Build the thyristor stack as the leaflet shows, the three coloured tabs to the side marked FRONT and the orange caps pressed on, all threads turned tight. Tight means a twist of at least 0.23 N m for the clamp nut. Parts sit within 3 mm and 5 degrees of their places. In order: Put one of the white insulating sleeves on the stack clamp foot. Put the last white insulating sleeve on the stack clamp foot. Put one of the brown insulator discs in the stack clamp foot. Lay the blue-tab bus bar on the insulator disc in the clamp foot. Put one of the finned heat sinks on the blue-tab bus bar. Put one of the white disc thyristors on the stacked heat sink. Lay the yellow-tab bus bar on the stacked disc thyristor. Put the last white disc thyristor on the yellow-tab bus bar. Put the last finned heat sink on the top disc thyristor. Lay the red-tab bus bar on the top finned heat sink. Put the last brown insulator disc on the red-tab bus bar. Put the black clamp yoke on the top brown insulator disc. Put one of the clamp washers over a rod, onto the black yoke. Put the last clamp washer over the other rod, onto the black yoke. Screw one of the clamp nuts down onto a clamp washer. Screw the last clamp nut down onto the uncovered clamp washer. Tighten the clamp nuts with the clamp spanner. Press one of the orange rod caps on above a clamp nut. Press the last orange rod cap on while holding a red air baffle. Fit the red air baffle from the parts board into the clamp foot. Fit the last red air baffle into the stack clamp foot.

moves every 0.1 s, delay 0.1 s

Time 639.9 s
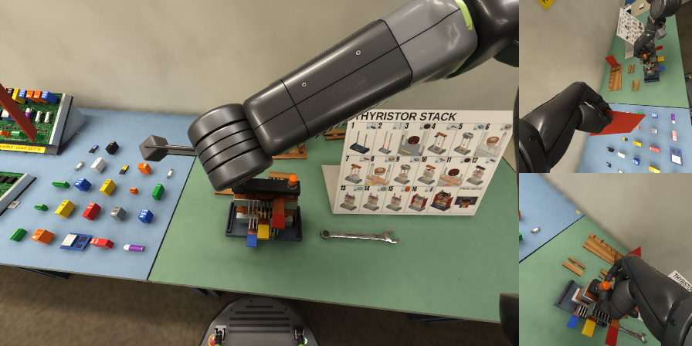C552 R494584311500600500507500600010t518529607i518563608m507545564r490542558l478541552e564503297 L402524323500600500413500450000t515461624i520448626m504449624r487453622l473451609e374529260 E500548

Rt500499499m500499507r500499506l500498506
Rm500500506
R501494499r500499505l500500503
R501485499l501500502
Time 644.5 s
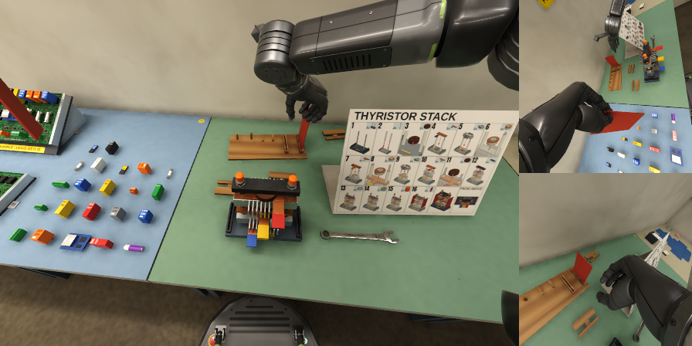C552 R530579363493597523592498540018t515530625i521563625m504563625r488564622l472566609e574512300 L402524323500600500413500450000t516461624i521448626m504449624r487452622l473451609e374529260 E500548

R526511534504521504500e493529514
R525512532503520504500
R520515526503517503500
R514520518502512502500
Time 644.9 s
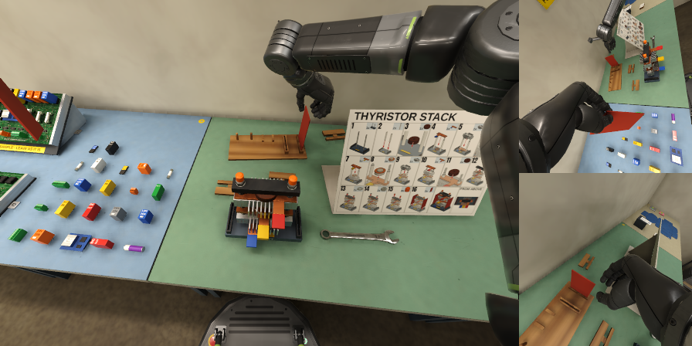C552 R540585378495596529599502510018t515530625i521564625m504563625r488564622l472566609e570524306 L402524323500600500413500450000t516461624i521448626m504449624r487452622l473451609e374529260 E500548

R508518510502507501500
R505514504
R502507500
hold
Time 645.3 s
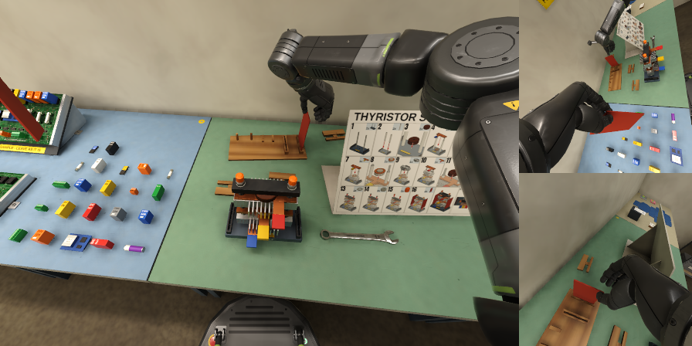C552 R543591381497595531600503501018t515530625i521564625m504563625r488564622l472566609e568528307 L402524323500600500413500450000t516461624i521448626m504449624r487452622l473451609e374529259 E500548

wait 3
Lt498478490m500502499r501504498
hold
hold
R501506499
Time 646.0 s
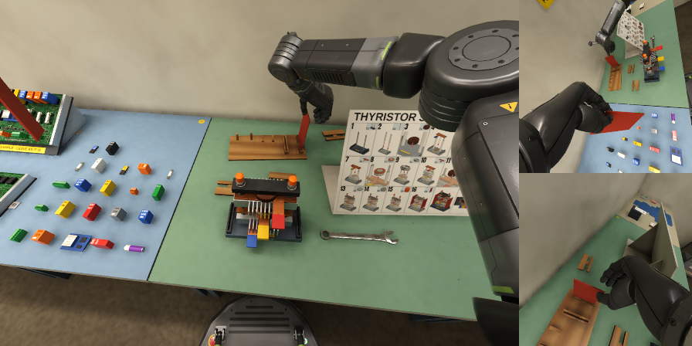C552 R543592382497595531600503502018t515530625i521564625m504563625r488564622l472566609e568529307 L402524323500600500413500450000t515461624i521448626m504449624r487452622l473451609e374529260 E500548

R501513500
R501518500
R501517499
R500513498
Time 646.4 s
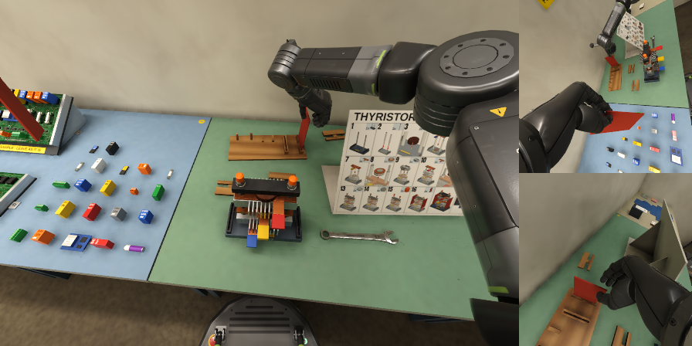C552 R543597382497595531600503501018t515530625i521564625m504563625r488564622l472566609e568531308 L402524323500600500413500450000t515461624i521448626m504449624r487452622l473451609e374529260 E500548

R500509498e501511502
R501504499
hold
hold
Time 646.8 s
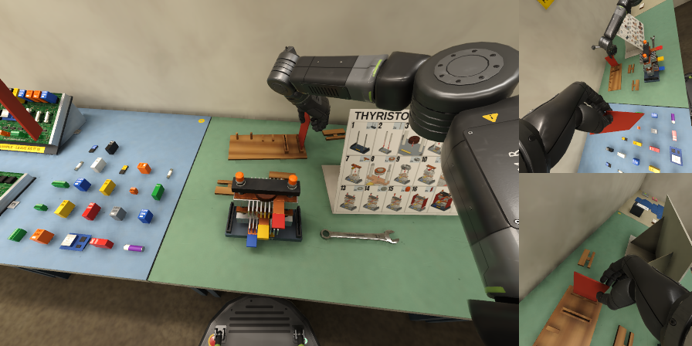C552 R543600381497595531600503502018t515530625i521564625m504563625r488564622l472566609e569534308 L402523322500600500413500450000t515461624i521448626m504449624r487452622l473451609e374529260 E500548

R501499499t500505499i500498500m500498500r500496500l500498500
Rt500507499i500496500m500496500r500494500l500495500
Ri500496500m500496500r500494499
Rt500504500i500496500m500496500r500494499l501495500
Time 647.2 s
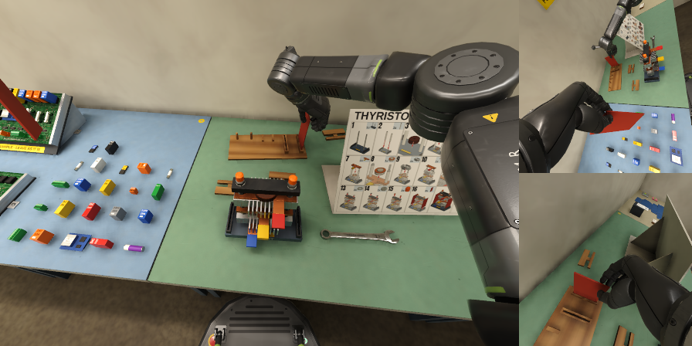C552 R543600382497595531600503502011t515535624i521561625m504561625r488560622l472563609e569534308 L402523322500600500413500450000t515461624i521448626m504449624r487452622l473451609e374529260 E500548

Rt500503500i500496500m500496500r500494500l501495500
Rt500503500i500496500m500496500
Rt500503500i500495500m500495500r500495500l500496500
Rt500503500i500495500m500495500l500496500
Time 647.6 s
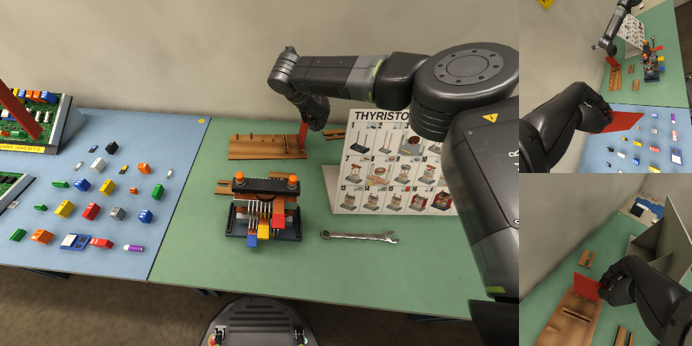C552 R543600382497595531600503502003t515539624i521557625m504556625r488553622l473558609e569534308 L402523322500600500413500450000t515461624i521448626m504449624r487452622l473451609e374529260 E500548

Ri500495500m500495500l500496500
Rt500504498i500498499m500499499r500498500l500495500
Rt502516494i499494497m500497498
Rt503526488i499489494m500495496
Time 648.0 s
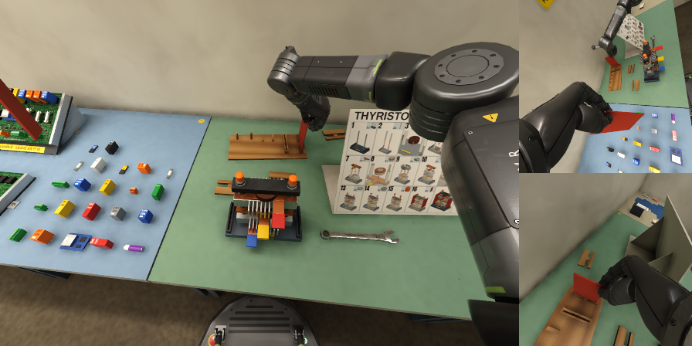C552 R543600382497595531600503502000t515538624i521553626m504554626r488550622l472553609e569534308 L402523322500600500413500450000t515461624i521448626m504449624r487452622l473451609e374529260 E500548

Rt503527487i499487494m500493496
Rt503525488i499486494m501492496
R501497499t503524489i499485494
R501491499m501491496
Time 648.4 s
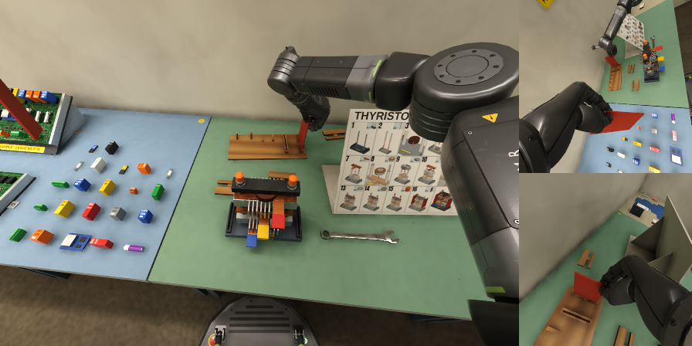C552 R543600381497595531600503502000t515542623i520554625m504555625r488549622l472551609e569534308 L402523322500600500413500450000t515461624i521448626m504449624r487452622l473451609e374529260 E500548

R501484499
R501477499
R501474498
R501477499
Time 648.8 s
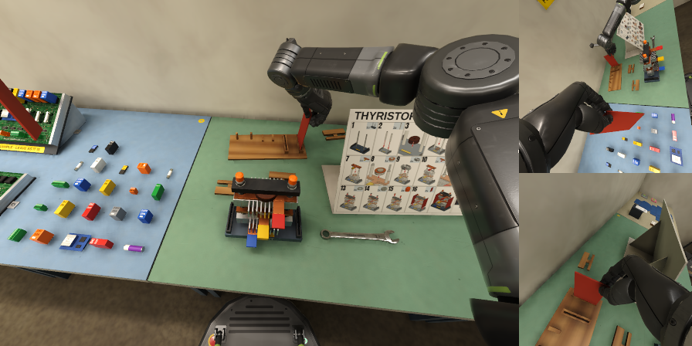C552 R543594382497595531600503502000t515542623i520555626m504554625r488549622l472551609e569532308 L402523322500600500413500450000t515461624i521448626m504449624r487452622l473451609e374529260 E500548

R501482499
R501491499
hold
hold
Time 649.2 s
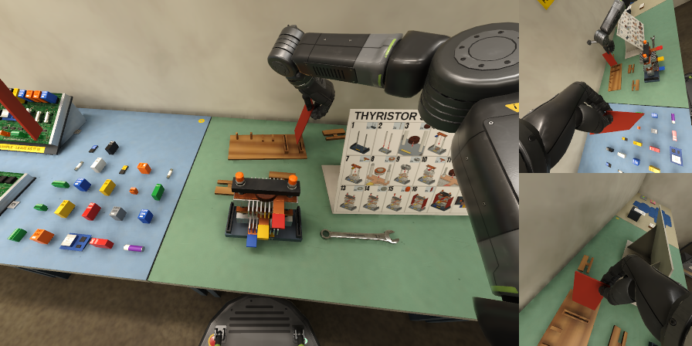C552 R543588382497595531600503502000t515542623i520555626m504554625r488549622l472551609e569529307 L402523322500600500413500450000t515461624i521448626m504449624r487452622l473451609e374529260 E500548

hold
hold
R501498499
Rt502522490i500484493
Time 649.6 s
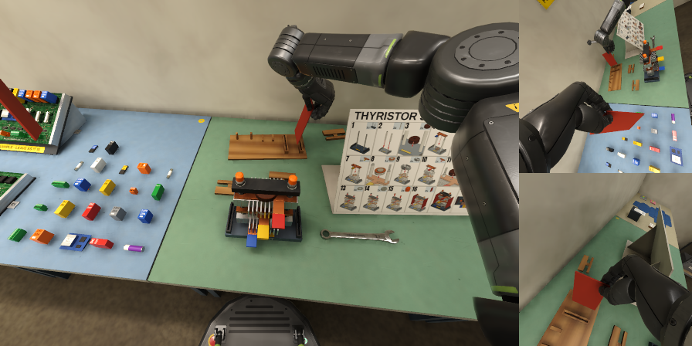C552 R543589381497595531600503502000t515542623i520555626m504554625r488549622l472551609e569529307 L402523322500600500413500450000t515461624i521448626m504449624r487452622l473451609e374529260 E500548

hold
hold
R496495493501492500500
R491491487502485500500
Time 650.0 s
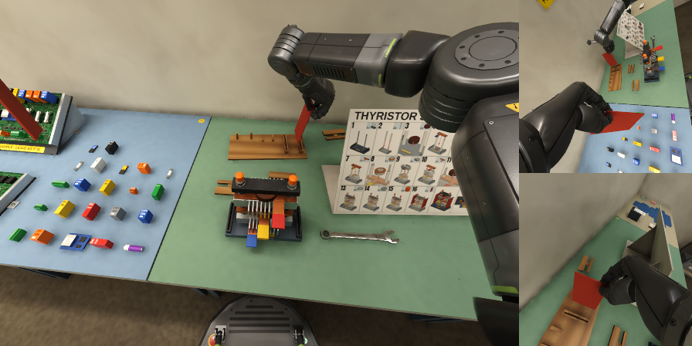C552 R543588381497595531600503502000t515542623i520555626m504554625r488549622l472551609e569529307 L402523322500600500413500450000t515461624i521448626m504449624r487452622l473451609e374529260 E500548

R487487482502480500500e523482490
R487487481502479500500e521482490 Lt497478491m500501500r502505497
R486487481502478500500
R485487482502478501500
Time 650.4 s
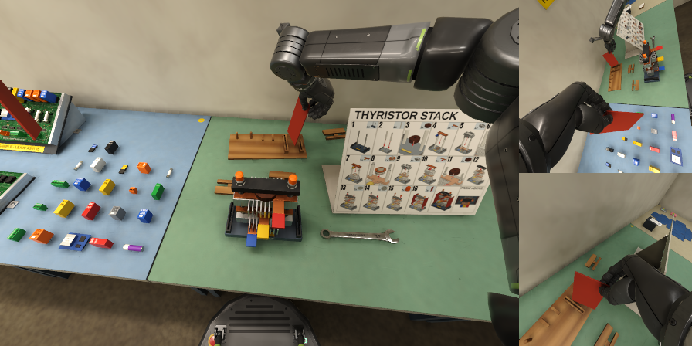C552 R537584375489594532596502528000t515542623i520554626m504554625r488549622l472551609e577523304 L402523322500600500413500450000t515461624i521448626m504449624r487453622l473451609e374529260 E500548

R485487481502478501500
R486487482502478501500
R486487481502477501500
R486487482502478501500e516491490
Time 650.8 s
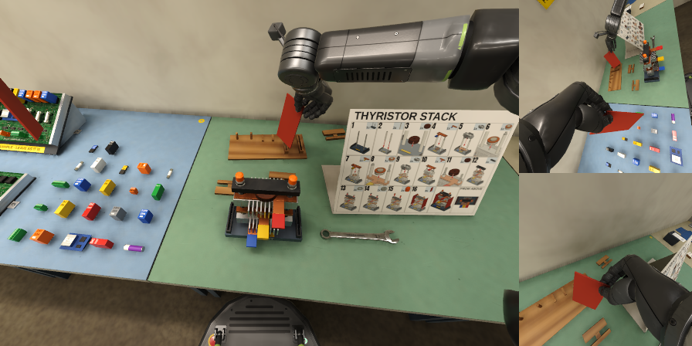C552 R531580369479593530584502554000t515542623i520554626m504554625r488549622l472551609e585520300 L402523322500600500413500450000t515461624i521448626m503449624r488452622l473451609e374529260 E500548

R486487482501478500500
R486487482502478500500
R486487482502478501500
R486487482502478501500
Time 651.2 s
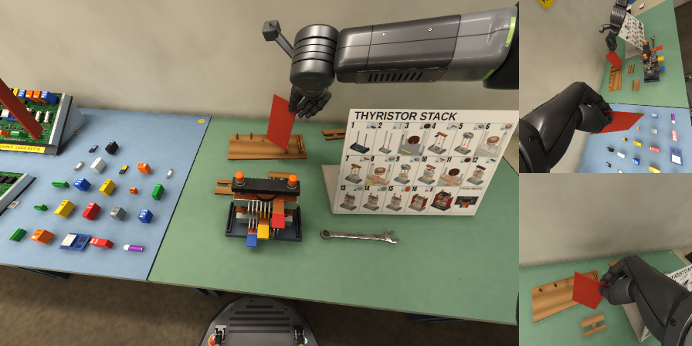C552 R524575361470592523562500579000t515542623i520554626m504554625r488549622l472551609e593517296 L402523322500600500413500450000t515461624i521448626m503449624r488452622l473451609e374529260 E500548

R486486482502478501500
R486487482502478501500e513497491
R485487482502478501500
R485487482502478501500
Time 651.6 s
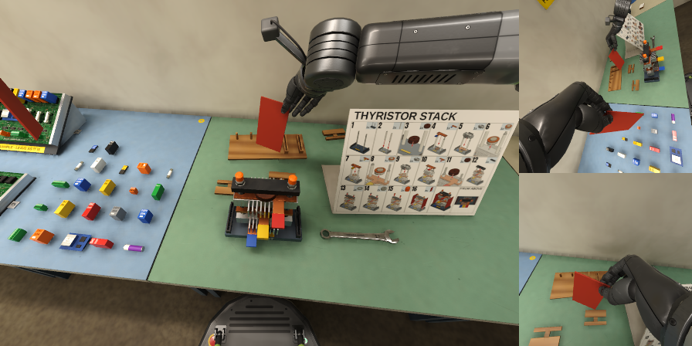C552 R517570355463592516537498593000t515542623i520554626m504554625r488549622l472551609e599516292 L402523323500600500413500450000t515461624i521448626m503449624r488452622l473451609e374529260 E500548

R485487483502478501500
R486487483502478501500
R486487483502478501500
R485487482502478501500
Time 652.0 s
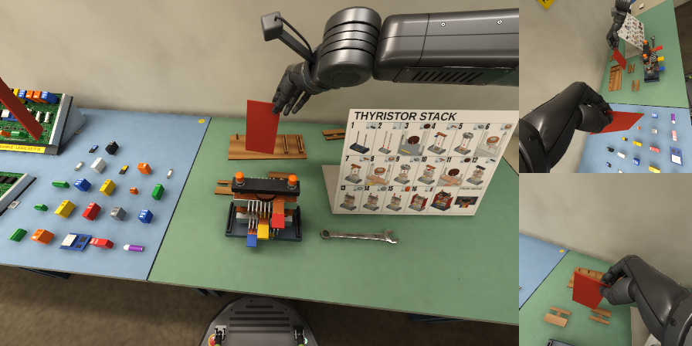C552 R512566349460591508512496599000t515542623i520554626m504554625r488549622l472551609e602517290 L402524323500600500413500450000t515461624i521448626m503449624r488452622l473451609e374529260 E500548

R485486482502478501500e504499496
R485487482502478500500
R485486483502478500500
R485487483502478501500
